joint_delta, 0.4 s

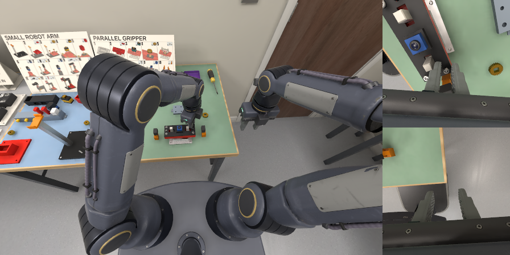R joints 13 1 16 119 -23 63 14, 337 -249 172, 0 0 -100, 0 -100 0, 40. L joints -53 49 -28 94 5 51 91, 427 -34 79, 0 0 -100, 89 -46 0, 16. Torso joints 431. Base. Head -4 58. Camera 41 -6 670, 53 -4 -85, -7 -100 0

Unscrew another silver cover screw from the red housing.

L563486595488408508207500
